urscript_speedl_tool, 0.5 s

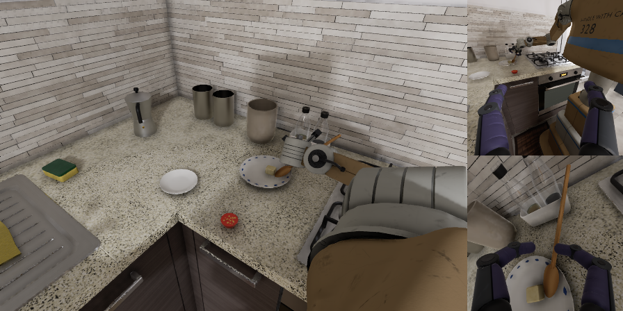R 220 486 706, 28 54 79, 65 50 -57, 28, tips 0 -23 130, 0 22 130. L -310 355 36, 88 13 46, 47 -7 -88, 126, tips 0 75 146, 0 -74 147. Camera 566, 0 58 82, 100 0 0

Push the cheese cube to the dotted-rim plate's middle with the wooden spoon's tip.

speedl(in_tool([-0.012, 0.025, -0.004, -0.46, -0.25, 0.01]), a=5) # right
rq_move(199) # right
set_thumb([0.000, 0.000, 0.000]) # right
set_index([0.000, 0.000, 0.000]) # right
speedl(in_tool([0.000, -0.001, 0.000, 0.00, 0.00, 0.00]), a=5) # left
rq_move(0) # left
set_thumb([0.000, 0.000, 0.000]) # left
set_index([0.000, 0.000, 0.000]) # left
